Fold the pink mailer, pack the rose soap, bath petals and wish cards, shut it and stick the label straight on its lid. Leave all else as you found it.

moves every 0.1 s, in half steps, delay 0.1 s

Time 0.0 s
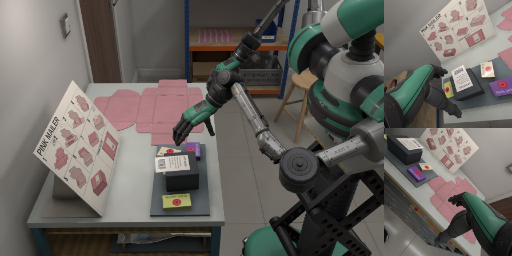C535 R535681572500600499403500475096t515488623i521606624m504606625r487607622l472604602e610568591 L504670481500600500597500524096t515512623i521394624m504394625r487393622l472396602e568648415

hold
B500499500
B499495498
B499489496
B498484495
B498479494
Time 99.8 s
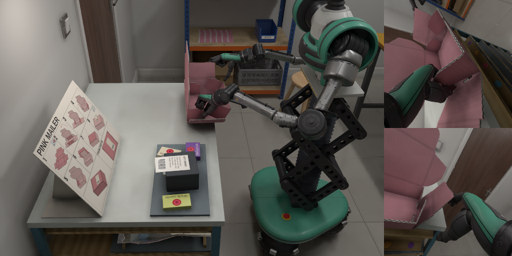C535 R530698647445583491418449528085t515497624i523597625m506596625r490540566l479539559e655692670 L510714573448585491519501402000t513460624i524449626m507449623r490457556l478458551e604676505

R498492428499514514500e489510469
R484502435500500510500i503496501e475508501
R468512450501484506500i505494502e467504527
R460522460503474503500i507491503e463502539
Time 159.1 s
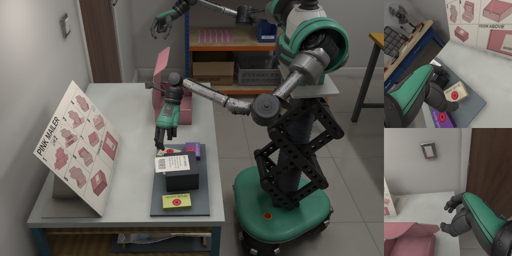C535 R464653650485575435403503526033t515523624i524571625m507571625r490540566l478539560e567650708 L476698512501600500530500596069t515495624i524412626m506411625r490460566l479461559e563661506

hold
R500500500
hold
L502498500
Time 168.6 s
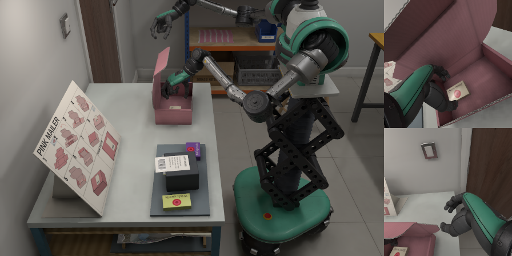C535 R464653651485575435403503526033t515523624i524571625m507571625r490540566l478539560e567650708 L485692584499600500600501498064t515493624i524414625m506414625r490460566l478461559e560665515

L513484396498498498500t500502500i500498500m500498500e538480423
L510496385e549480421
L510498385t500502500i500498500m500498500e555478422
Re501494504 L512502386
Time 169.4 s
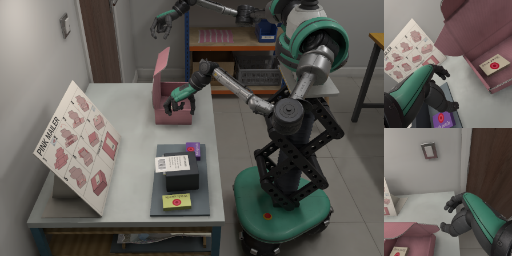C535 R464653651485575435403503526033t515523624i524571625m507571625r490540566l478539560e567650708 L492690541500600500600500500071t515496624i524410625m506410625r490460566l478461559e583655485

L537526416500498500500
L539532419
L539530427
L525518454
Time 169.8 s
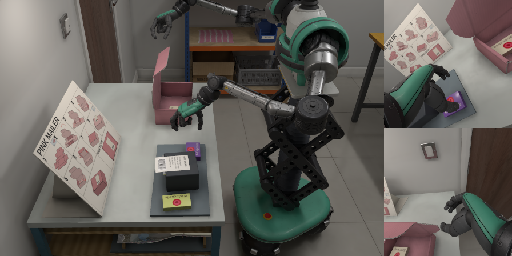C535 R464653650485575435403503525033t515523624i524571625m507571625r490540566l478539560e567650708 L498696526500600500600500501072t515496624i524410625m506410625r490460566l478461559e594647478

L510506482
hold
hold
L500526502
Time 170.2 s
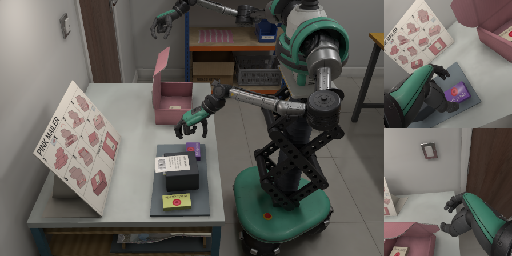C535 R464653650485575435403503526033t515523624i524571625m507571625r490540566l478539560e567650708 L502698519500600500600500501072t515496624i524410625m506410625r490460566l478461559e599642475

L500550500
L502562500
L500556500
L500544500
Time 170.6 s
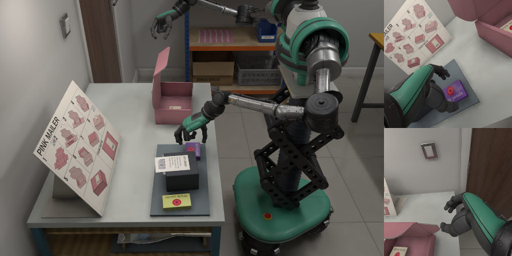C535 R464653650485575435403503526033t515523624i524571625m507571625r490540566l478539560e567650708 L502706520500600500600500501072t515496624i524410625m506410625r490460566l478461559e599645476

L500530500
L502516500
hold
hold
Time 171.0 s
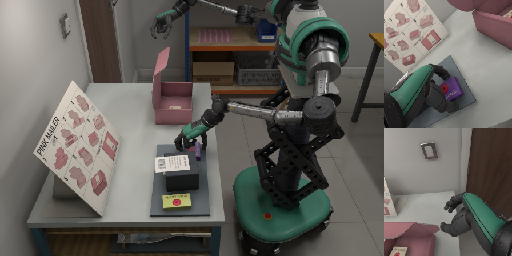C535 R464653650485575435403503526033t515523624i524571625m507571625r490540566l478539560e567650708 L502713520500600500600500501072t515496624i524410625m506410625r490460566l478461559e599648477

L500498500t500497500i500503500m500503500
Lt500494500i500506500m500505500
Lm500505500
Lt500495500i500506500m500505500
Lt500495500i500505500m500505500
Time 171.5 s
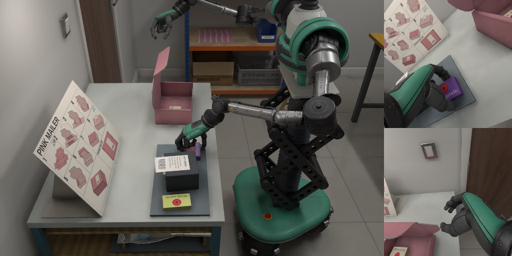C535 R464653650485575435403503526033t515523624i524571625m507571625r490540566l478539560e567650708 L502713520500600500600500501062t515492624i524415625m506414625r490460566l478461559e599648477

Lt500495500i500505500m500505500
Lt500496500i500505500m500505500
Lt500501500i500501500m500505500
Lt500499500m499500500
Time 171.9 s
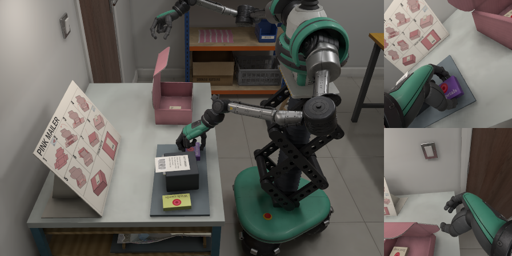C535 R464653650485575435403503526033t515523624i524571625m507571625r490540566l478539560e567650708 L502713520500600500600500501053t515488624i524420625m506420625r490460566l478461559e599648477

Lt500492500i499503500m500502500r500500499
Lt501484499i499506500m500504499r500500497l501500497
Lt501481497i499509499m500508498
Lt501483497r500500497
